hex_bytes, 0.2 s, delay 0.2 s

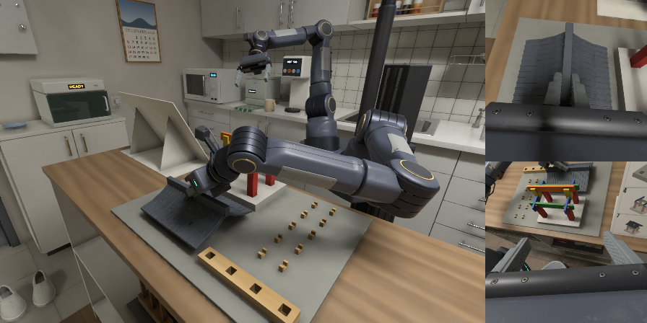R 34 67 974, -17 66 -74, -91 19 38, 110. L -117 297 527, -57 66 49, 65 0 76, 13. Base. Camera 1269, 0 38 92, 100 -1 0

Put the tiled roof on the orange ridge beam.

800800800800800800000881801787800800800FFF800800800
